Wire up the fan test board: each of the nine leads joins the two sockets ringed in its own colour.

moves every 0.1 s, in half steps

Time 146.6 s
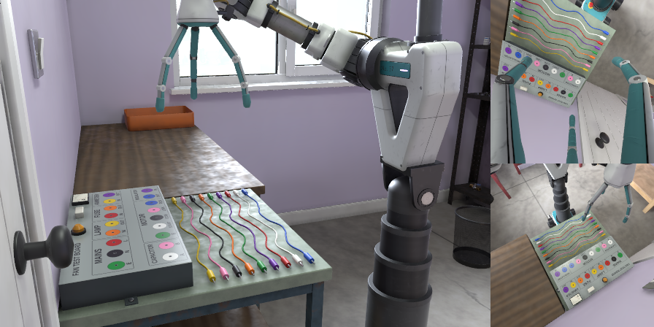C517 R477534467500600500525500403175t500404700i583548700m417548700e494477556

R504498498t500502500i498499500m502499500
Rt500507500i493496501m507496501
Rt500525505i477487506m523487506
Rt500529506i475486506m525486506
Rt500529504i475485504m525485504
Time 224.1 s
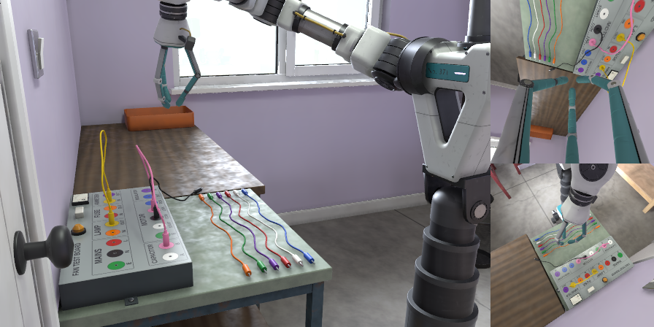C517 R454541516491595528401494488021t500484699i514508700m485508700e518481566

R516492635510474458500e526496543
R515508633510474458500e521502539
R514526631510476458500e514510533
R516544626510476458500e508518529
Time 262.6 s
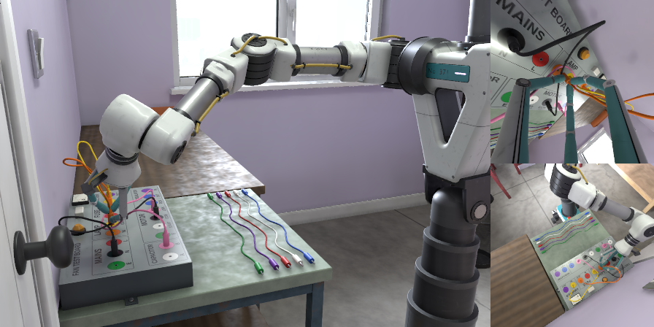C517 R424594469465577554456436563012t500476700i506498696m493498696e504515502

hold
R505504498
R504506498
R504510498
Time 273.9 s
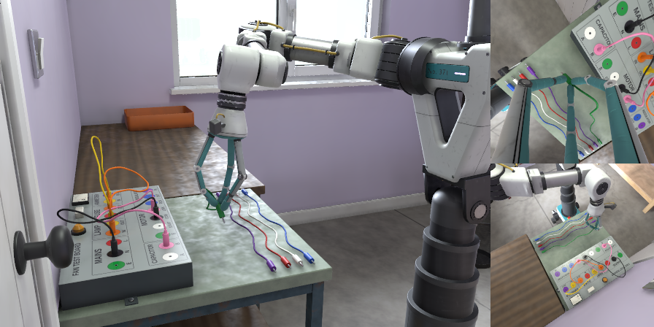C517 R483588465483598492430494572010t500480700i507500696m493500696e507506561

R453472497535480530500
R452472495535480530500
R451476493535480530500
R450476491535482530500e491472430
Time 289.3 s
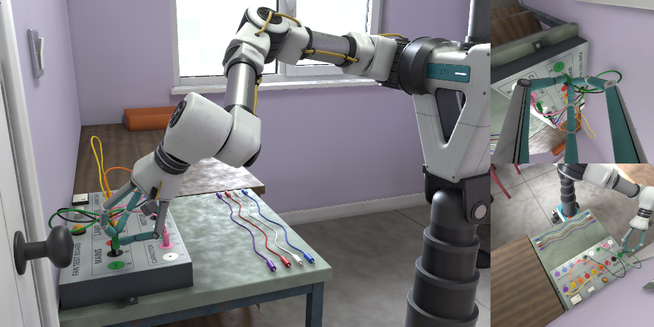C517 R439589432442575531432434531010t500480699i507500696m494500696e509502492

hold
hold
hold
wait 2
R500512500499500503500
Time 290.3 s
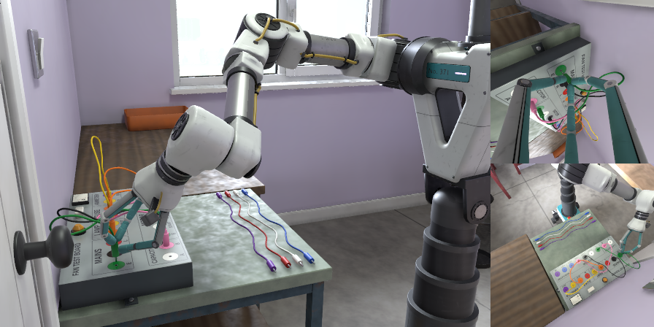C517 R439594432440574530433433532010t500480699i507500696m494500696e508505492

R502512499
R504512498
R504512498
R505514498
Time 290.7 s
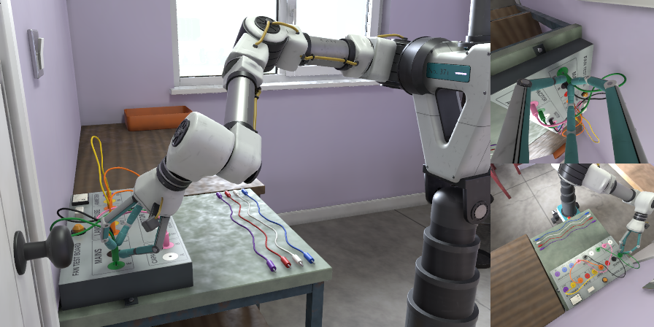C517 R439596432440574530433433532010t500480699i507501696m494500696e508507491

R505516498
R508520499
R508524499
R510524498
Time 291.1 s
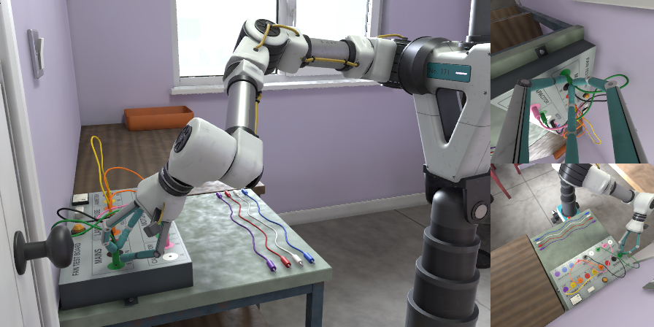C517 R439598432440574530433432532011t500480699i506504696m493503697e508508491

R510526498
R510528498e496530506
R510530498i486493494m513494495e494538507
R513530499i486491494e495534509
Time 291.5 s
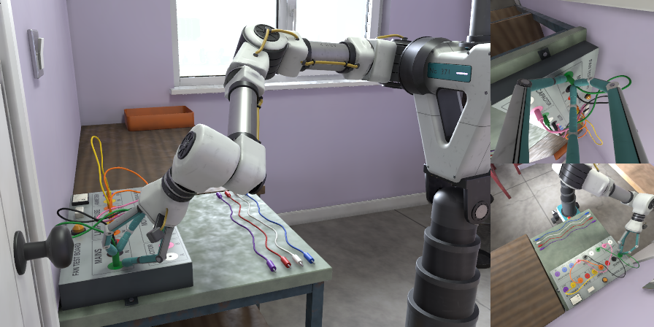C517 R440600431439573530434432532015t500480699i507508697m493508697e508511491

R513534499m513490495e498528501
Ri486490494m513491495
R509530500
hold
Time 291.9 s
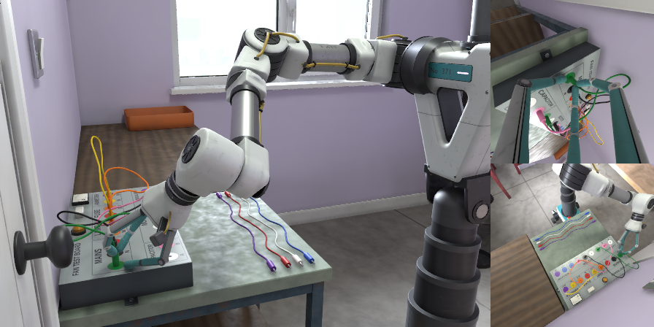C517 R441601431438573530435431532020t500480699i508512697m493512697e508513491

hold
hold
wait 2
R503510501t500504500i507496502m493496502
R503496501t500505499i501493500m499493500
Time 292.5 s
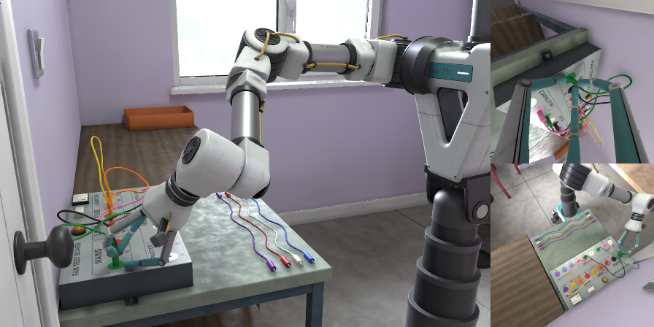C517 R441602431439573530434432532018t500482699i511510698m491509698e508513491

R503490501t500506498i497491499m503491499
R503476501t500498501i503500501m495501501
R512474497i505503502
R513468494500498500500i506504502m493504502
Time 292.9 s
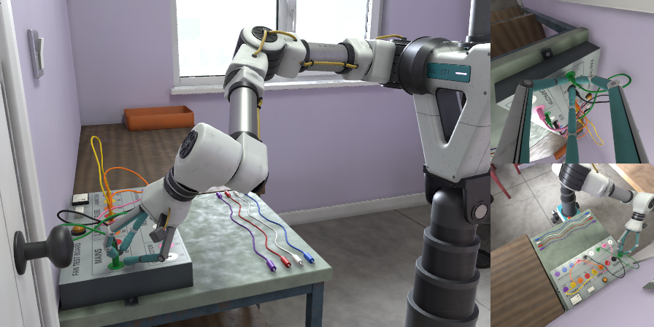C517 R441599431440574530433433532020t500483700i514508699m486507699e507512492

R510434493504492494500i502502501
R507396497510484489500e504438514
R507364501516476482500i499500500e507418521
R507352506522470475500e511414521
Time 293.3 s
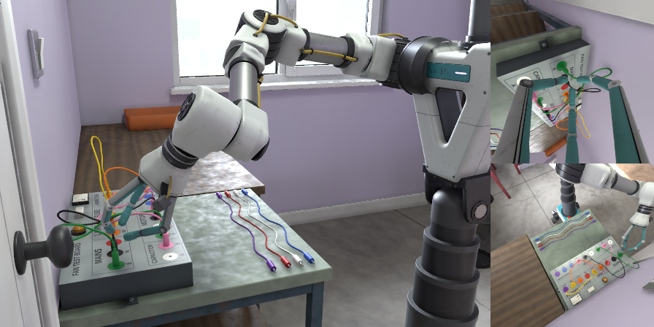C517 R442584430442576529427436522022t500483700i515509700m485508700e508503494

R508350514525466472500e514414527
R509354525525464472500e512420527
R515358539525464472500e512422543
R521366558525464472500e511426559
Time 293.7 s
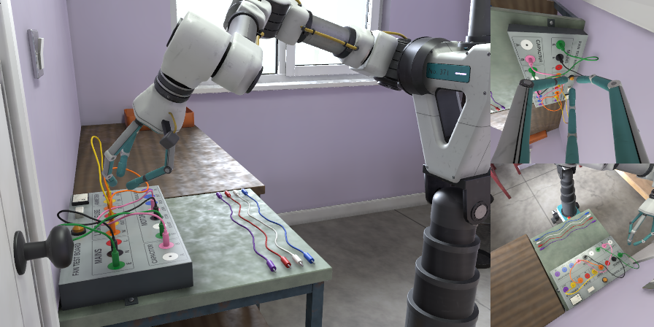C517 R444561435448581528415447498021t500483700i514509700m485508700e510489500

R526382580527464471500
R530398598527464471500
R536418613527464471500
R541434624525464472500e508454612
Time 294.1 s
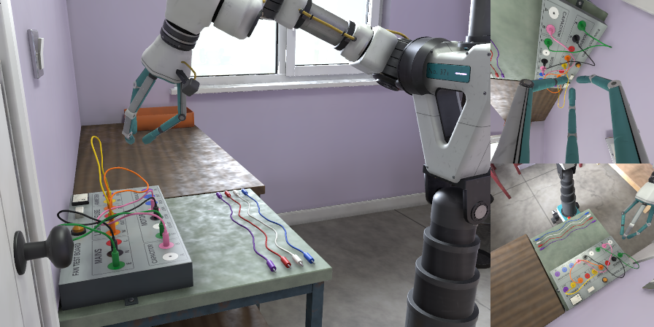C517 R449546450455584530411462474021t500483700i514509700m485508700e511479514

R544450629525464472500
R543462634525466472500
R544472636527466471500
R544480636527466471500
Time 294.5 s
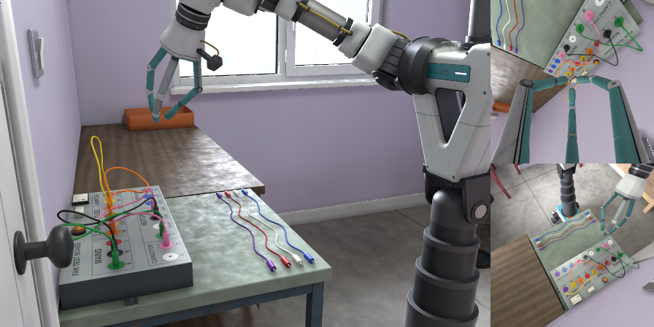C517 R456540472462586533414481453021t500483700i514509700m485508700e513473533

R544486636527464471500e521490609
R546490635527464473500e535478605
R546498635527464471500e539480603
R547502637527464471500e537494604
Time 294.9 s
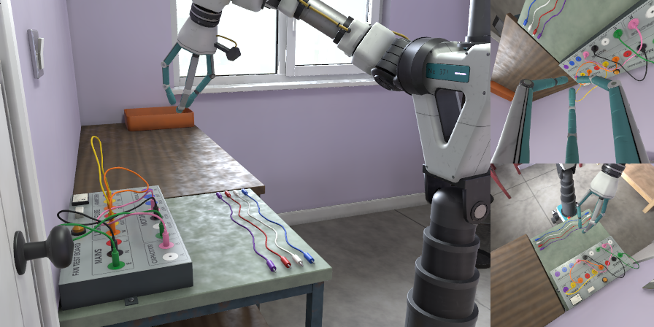C517 R463539494468587539424501435021t500483700i514509700m485508700e517471550

R545510637527466471500
R544516636527466471500
R545522633527466471500
R545530633527464471500
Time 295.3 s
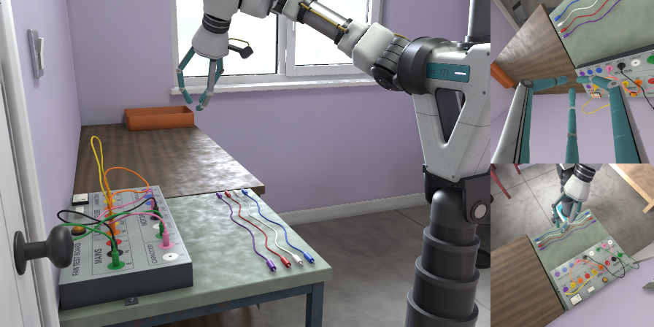C517 R470542517474585545440522423021t500483700i514509700m485508700e523473567

R544540629525464472500e535548600
R544552625525464472500e536554596
R541566618527464471500e531562587
R539582608527464473500e527566576
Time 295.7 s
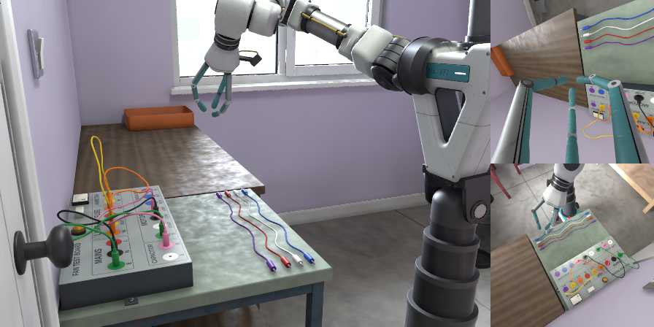C517 R477551537477583551462541417021t500483700i514509700m485508700e528481583

R532600593527464473500
R529614575526466474500
R522628556525466472500
R518636540525464472500
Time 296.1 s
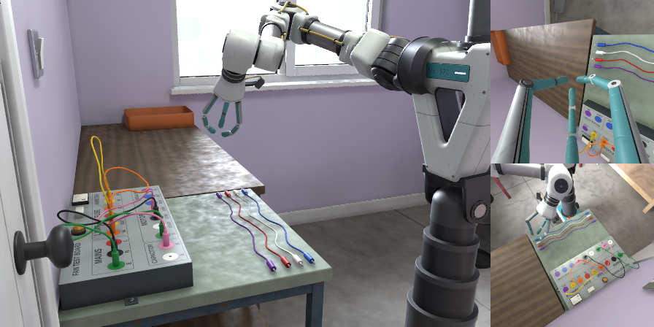C517 R481569550479578558485556419021t500483700i514509700m485508700e530492591

R511642526525464472500
R509644516525464472500
R508646508525464472500
R505644502524464474500e451574463
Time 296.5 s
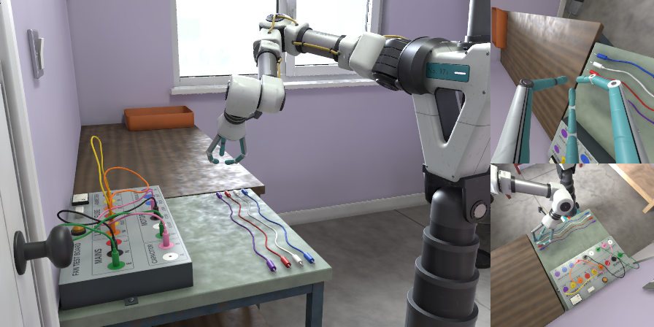C517 R482592553479573565510568427021t500483700i514509700m485508700e524500587

R504628500518472481500
R504604500e473570479
R504566498e487544490
R504536498e495528498
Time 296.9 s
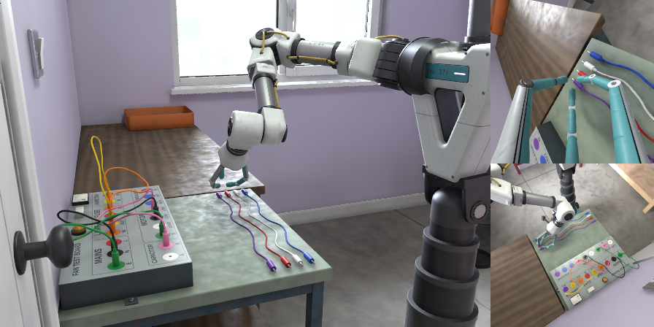C517 R482608554477570567522571433021t500483700i514509700m485508700e518511582

Re502512504
R502504499500500500500
hold
hold
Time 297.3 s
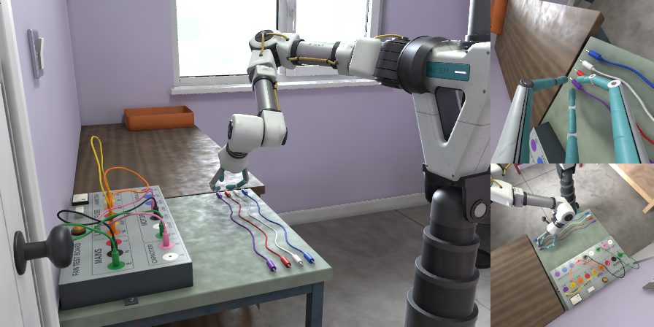C517 R482609554477570567522571433021t500483700i514509700m485508700e517512582

hold
hold
R499514492508498503500
R494532487515498504500
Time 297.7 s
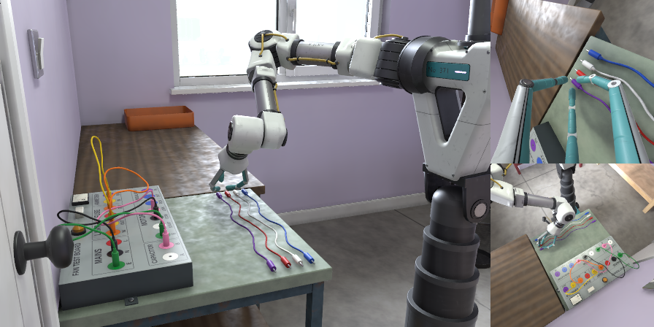C517 R482610553476569568522572434021t500483700i514509700m485508700e517512581

R494548487517498504500
R497548493
R501534497
hold
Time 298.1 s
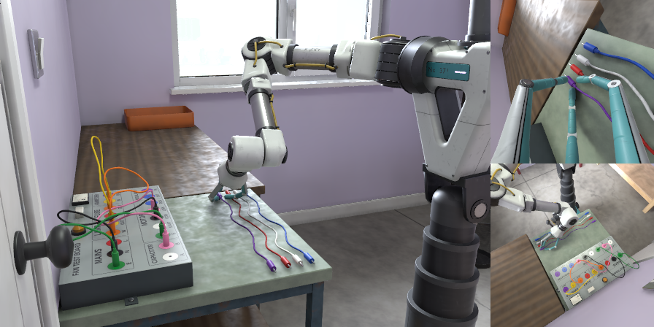C517 R481617553475564573521577439020t500483700i514507699m486507699e512517574

hold
hold
hold
Rt500497500i486494497m514494497
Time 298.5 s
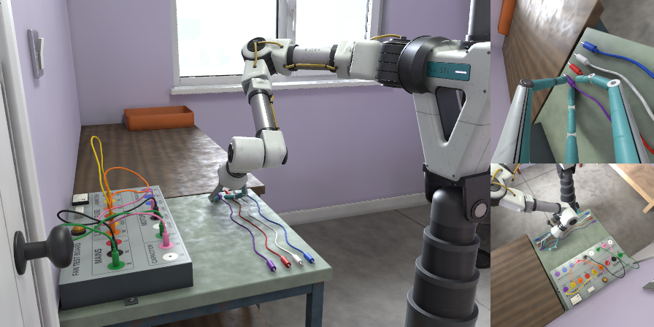C517 R481617552475564572521577439019t500483700i514506699m486506699e512517573

Ri477489490m523489490
hold
Ri484495493m516495493
Ri485501495m515501495
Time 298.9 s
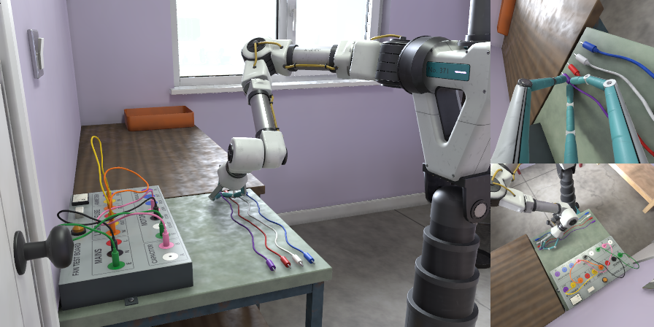C517 R481618553475564572521576439011t500480700i507498696m493498696e512517573

hold
Rm515500495
Ri485498494
Rm515498494
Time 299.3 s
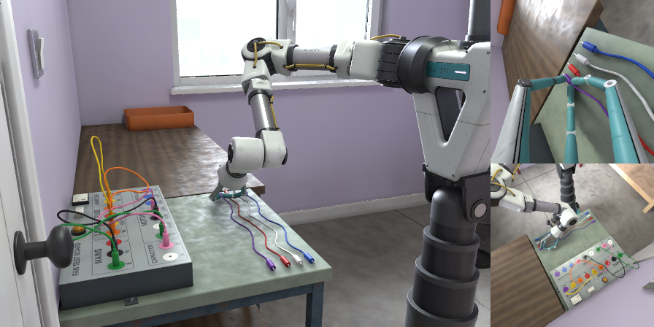C517 R481618553475564572521576439010t500480700i507500696m493500696e512517573

hold
hold
R502468499490506502500
R501438502480510504500
R497418503467516506500
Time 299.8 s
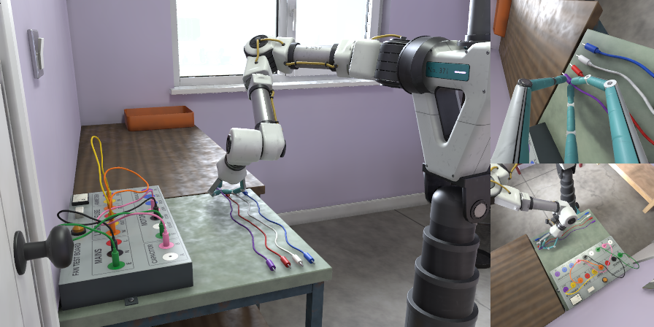C517 R481613553477568569518573434010t500480700i507500696m493500696e514516577

R495418504459520507500
R489424500456522509500
R482428499456524509500
R477432497456524509500
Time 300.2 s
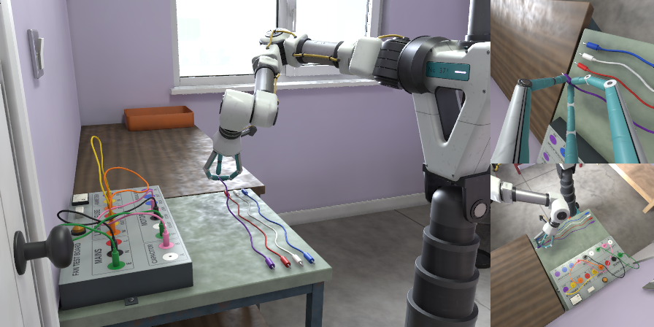C517 R479602552481582553507555417010t500480700i507500696m493500696e525511591

R470436496456524509500
R462442493456524509500
R457446493456524509500
R454452490454522509500
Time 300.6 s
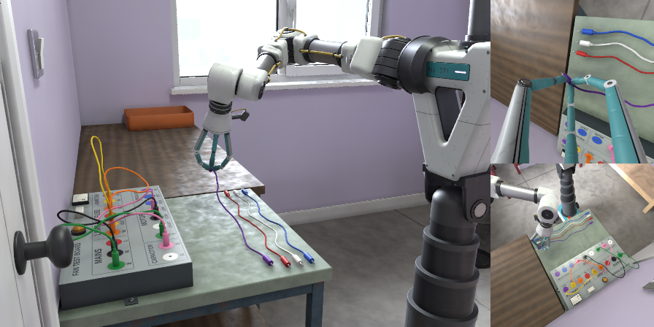C517 R474595550483591537495536407010t500480700i507500696m493500696e534510600

R450456491454522509500
R449460489454522509500
R448462490454524509500
R447466488454524509500
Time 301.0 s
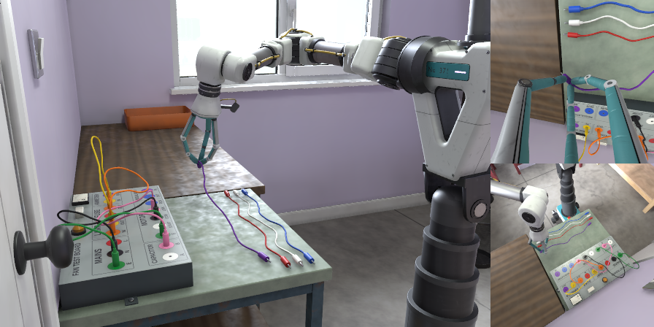C517 R464589547481597512480508402010t500480700i507500696m493500696e540512605

R445468489454524509500
R447470488454522509500
R447472488454522509500
R447474488454524509500
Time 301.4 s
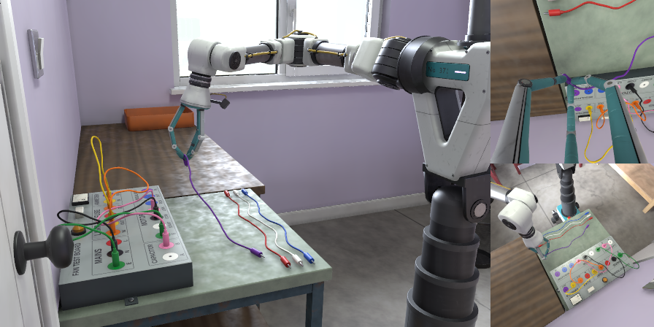C517 R455585544477597490468483407010t500480700i507500696m493500696e544513608

R447476488454524509500
R445476489454524509500
R444478487454524509500
R444480487454524509500
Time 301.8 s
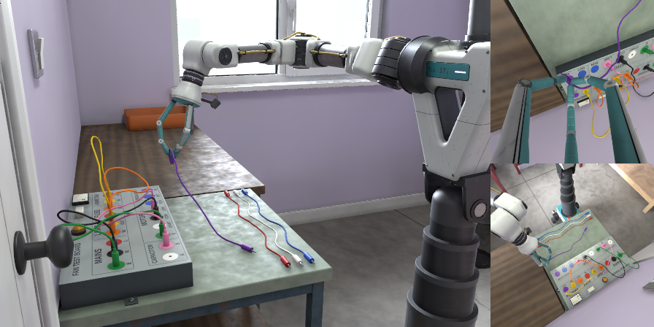C517 R445581540470590470457459420010t500480700i507500696m493500696e546515610

R446482487454524509500
R446486487455522511500
R446488487456522510500
R447502484468516507500
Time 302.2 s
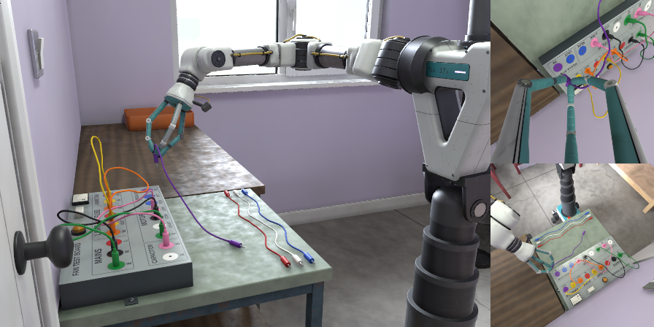C517 R437579538462581455451441436010t500480700i507500696m493500696e548516610

R451518482480510504500
R465534485
R483544490
R497546497
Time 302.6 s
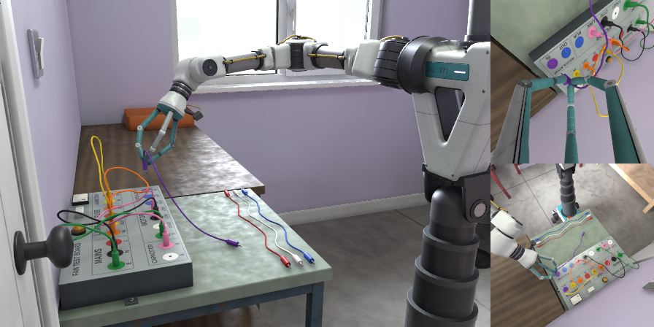C517 R429584535459576450450435443010t500480700i507500696m493500696e544517608

R502544499
R504534498
R504520498
R505508498
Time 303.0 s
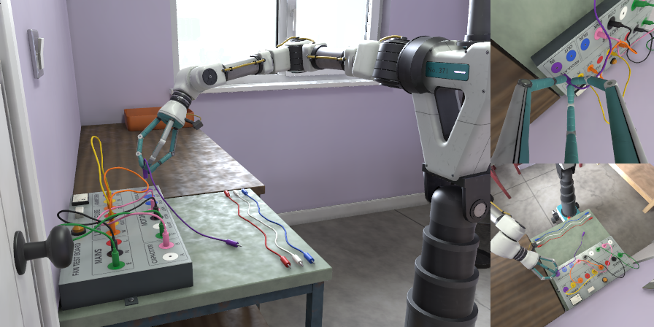C517 R429589535459576450450435443010t500480700i507500696m493500696e544518608

hold
hold
hold
hold
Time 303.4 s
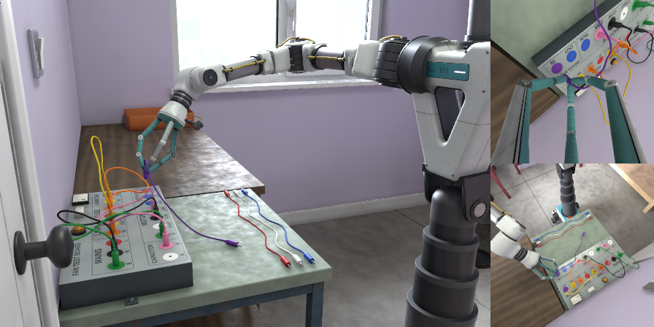C517 R430590535458576450450435443010t500480700i507500696m493500696e544518608

hold
hold
R503510501494500501500
R506524504488500503500
R506528504488502503500
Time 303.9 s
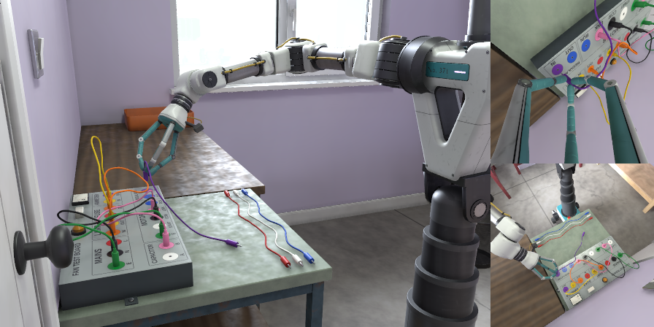C517 R430592535458574447450432445010t500480700i507500696m493500696e544518608

R505524502
R504516500
R504514498
R504514498
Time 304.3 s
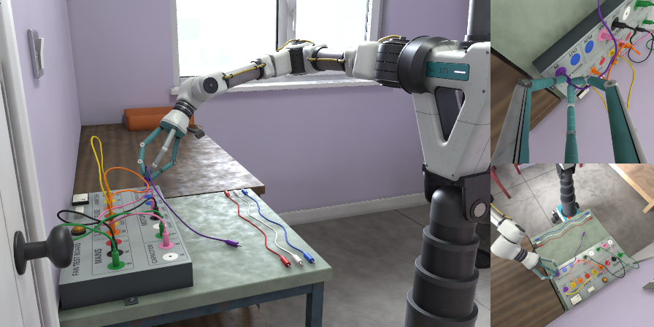C517 R430595536457572446450431447010t500480700i507500696m493500696e545519609

R504512500
R504512500
R506516499
R507520501
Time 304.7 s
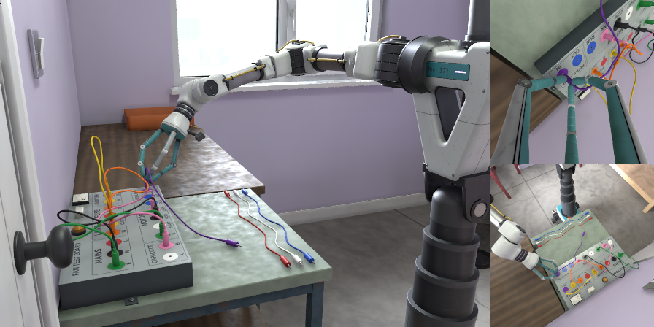C517 R430597536457572446451431448010t500480700i507501696m493501696e544520608

R510524502
R510522502
R511526504
R511528504
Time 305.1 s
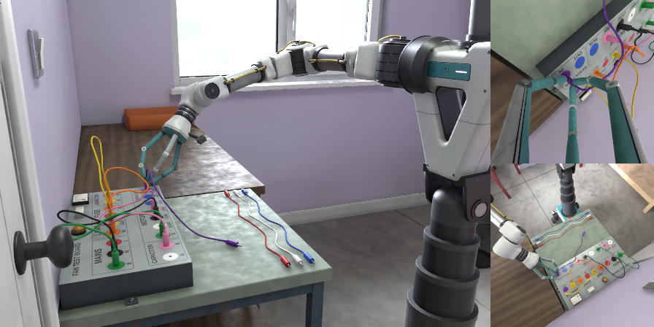C517 R431599536456571445451430448013t500480700i508504697m494505696e545520609

R511532506
R511532506
R514532507i485491494m515491494
R511532506i485489493m515488493
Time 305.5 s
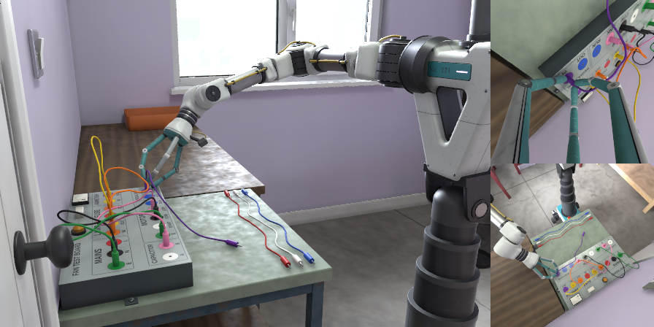C517 R431601537456571445452429448017t500480700i508509697m493510697e545521609

Ri485489494m515489494
hold
hold
hold
R504510500t500503500i507498503m492497503
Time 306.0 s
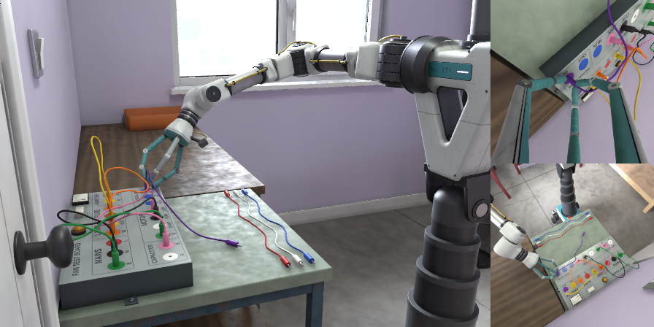C517 R431601537455570445452429448019t500480700i508511697m494512697e545521609

R504498498t500505499i502495501m497494501
R501492497t500508498i497492499m502491499
R498482495t500499501i503499501m496499501
R506472499m495502502
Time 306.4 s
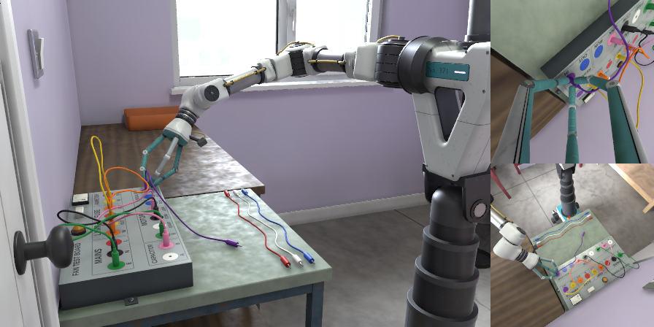C517 R431601538457572446450431448015t500485699i512506699m489506698e545521609

R511464506500500500500t500497501i506505502m494504502
R511434504500506491500i502502501
R507400501499512483500i500501500m499500500
R505372496499520472500
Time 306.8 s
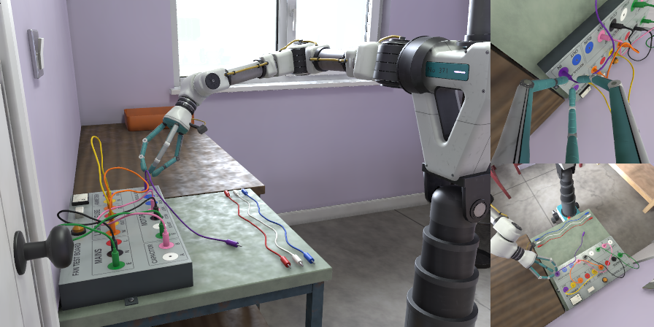C517 R432591539459574447445433450022t500484700i515509700m485508700e547520610

R504364494500526465500e477466486
R505360491500528461500i500499500e465458476
R508360488499530459500e460452468
R514362483499530457500e456450465
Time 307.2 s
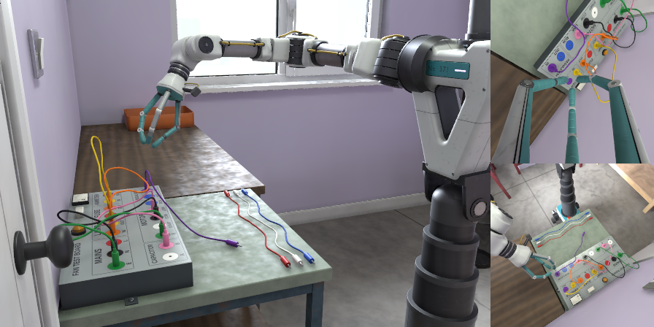C517 R433570538468582452425447460021t500484700i515508700m485508700e543514607

R523366477499530457500e457446462
R536372467499530457500e462450464
R549380457499530459500e468452466
R565398443501530458500e473456468
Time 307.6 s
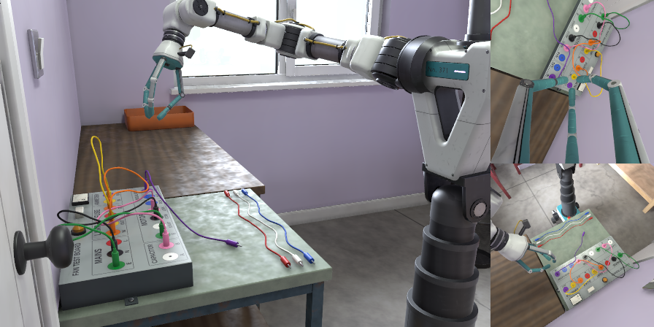C517 R439550533480587455409466475021t500484700i515508700m485508700e537506602

R576416434501530458500e479458472
R587436425500530456500e482462475
R594452420499530457500
R597470418499530457500
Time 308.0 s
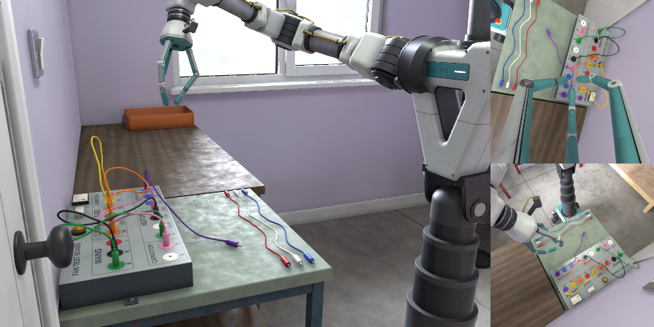C517 R453541521493590458401488491021t500484700i515508700m485508700e535499598

R599482417499530457500
R601496416499530457500
R600508415499530457500e493488490
R599522417499530459500
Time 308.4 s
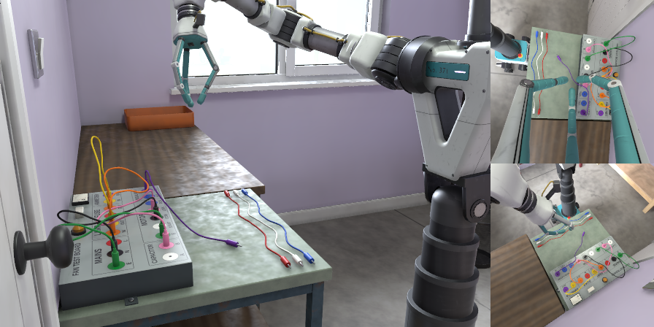C517 R467540510505590457400508505021t500484700i515508700m485508700e533497596

R596534421499530459500
R590552426497530458500
R583568431497530458500
R572586440497530458500
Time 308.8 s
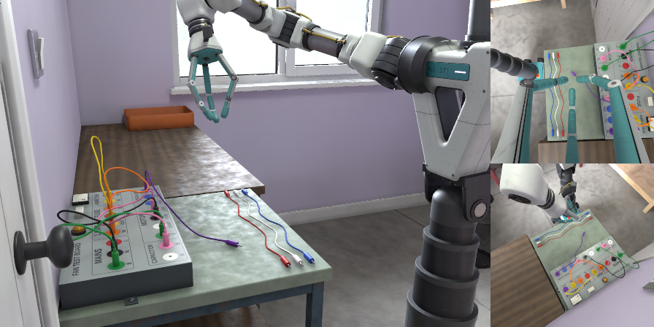C517 R484549496520587454409533523021t500484700i515508700m485508700e532497595

R561602449499530457500e491526500
R547614462499530457500
R535624471499530457500
R525630482499532459500
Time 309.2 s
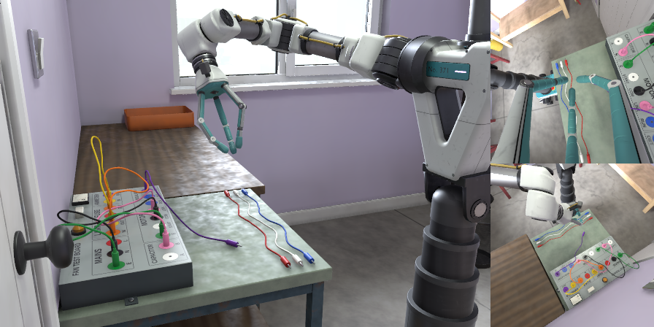C517 R492567490532580449424554537021t500484700i515508700m485508700e530502595

R517632488499532459500
R512634493498532460500e483546490
R507634497498530460500e478544484
R504636498498530460500
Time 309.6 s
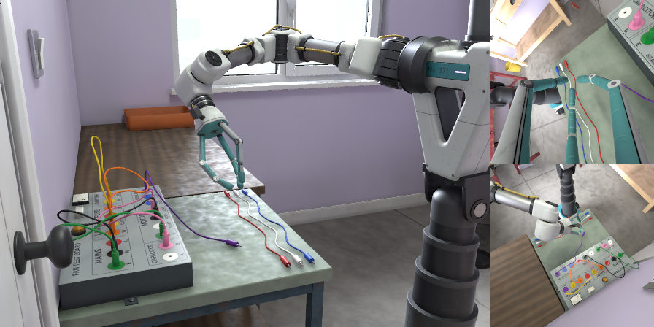C517 R494588488540571442446569547021t500484700i515508700m485508700e527509593

R503632501498528461500
R503618501501522471500
R504598500502514484500
R504564498
